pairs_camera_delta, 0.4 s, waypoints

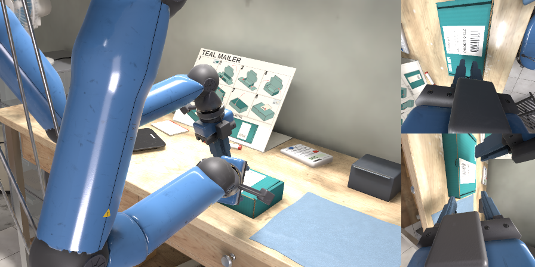R 90 113 1026, 29 14 95, 21 -97 9, 60. L 56 60 1157, 23 83 51, -76 48 -44, 16. Base. Camera 597, 5 -93 -37

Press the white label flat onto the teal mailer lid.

R: position x=+0 y=+0 z=+0 rotation rx=+0.0 ry=+0.0 rz=+0.0 | L: position x=-57 y=-65 z=+13 rotation rx=+2.7 ry=-14.9 rz=-16.9 grip=+69 | base forward=+0 left=+0 turn_left=+0.0
